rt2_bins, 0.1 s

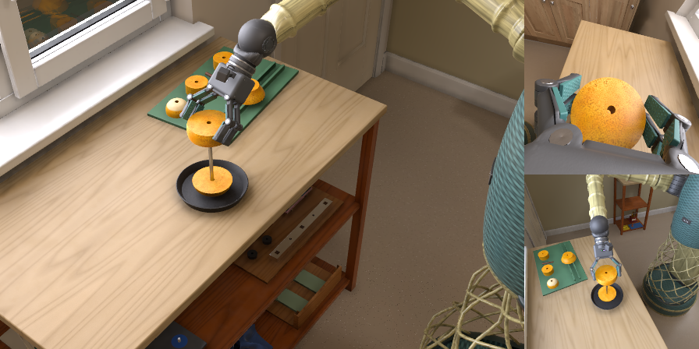R 815 61 196, 28 66 -69, 92 -39 -1, 99. Camera 231 1165 1195, 28 -68 -67, -93 -38 0

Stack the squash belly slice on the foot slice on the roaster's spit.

0 128 128 126 128 128 128 41
